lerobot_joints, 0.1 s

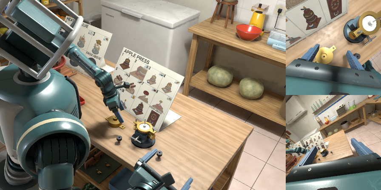R joints -10 29 62 138 -78 82 -7, 328 -343 357, 81 56 -18, 50 -82 -28, 110. L joints 83 70 -110 126 52 -52 -132, 411 251 81, 39 -15 -91, -36 -93 0, 88. Torso joints 405. Base. Camera 3 -795 949, 37 75 -55, 92 -39 8
{"right_j1.pos": -10.4, "right_j2.pos": 28.9, "right_j3.pos": 62.5, "right_j4.pos": 138.2, "right_j5.pos": -77.7, "right_j6.pos": 81.9, "right_j7.pos": -7.1, "right_grip.pos": 100, "left_j1.pos": 83.2, "left_j2.pos": 69.9, "left_j3.pos": -110.4, "left_j4.pos": 125.8, "left_j5.pos": 52.2, "left_j6.pos": -51.8, "left_j7.pos": -132.2, "left_grip.pos": 80, "t1.pos": 405.3, "forward.pos": 0.0, "left.pos": 0.0, "turn_left.pos": 0.0}

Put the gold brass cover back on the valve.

{"right_j1.pos": -10.4, "right_j2.pos": 28.9, "right_j3.pos": 62.5, "right_j4.pos": 138.2, "right_j5.pos": -77.8, "right_j6.pos": 81.9, "right_j7.pos": -7.2, "right_grip.pos": 100, "left_j1.pos": 81.3, "left_j2.pos": 74.8, "left_j3.pos": -111.9, "left_j4.pos": 125.7, "left_j5.pos": 51.0, "left_j6.pos": -48.2, "left_j7.pos": -135.8, "left_grip.pos": 80, "t1.pos": 405.3, "forward.pos": -0.1, "left.pos": -0.1, "turn_left.pos": 0.0}
